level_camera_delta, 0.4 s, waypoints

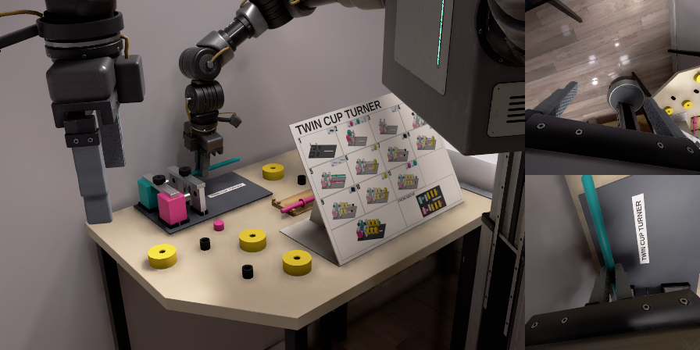R -178 606 1356, -13 98 17, 60 21 -77, 11. L -156 229 498, 0 100 0, -12 0 99, 110. Camera 668, -2 42 91, 100 4 0

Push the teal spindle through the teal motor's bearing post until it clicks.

R484500487500500500489 L500500500
